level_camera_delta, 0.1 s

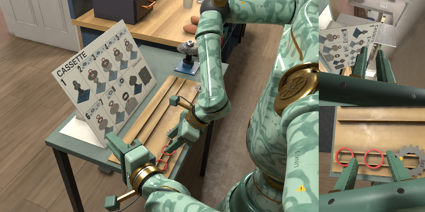R 45 672 621, -53 85 8, 15 0 99, 53. L -106 506 469, -62 1 79, 0 -100 1, 17. Base. Camera 734, 1 64 77, 100 -1 0

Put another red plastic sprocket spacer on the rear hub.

R493516502500500500500 L500499500 B500500500
